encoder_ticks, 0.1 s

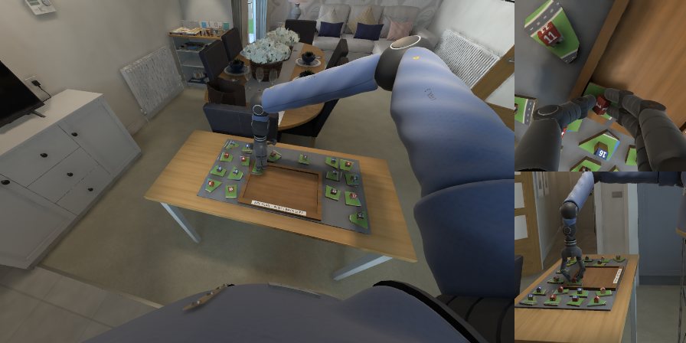R joints 96 19 -117 94 -64 4 -25, 768 -28 59, -1 1 -100, -99 -17 1, 15, tips 0 -19 177, 15 16 177, -15 20 178. Torso joints 776. Base. Camera 135 -6 766, 63 -1 -77, -2 -100 0
3142,2262,713,3122,1321,2096,1769,15,0,-19,177,15,16,177,-15,20,178,776,0,0,2048

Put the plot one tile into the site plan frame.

3138,2260,712,3117,1322,2094,1768,0,0,-16,176,15,17,177,-15,16,177,776,0,0,2048
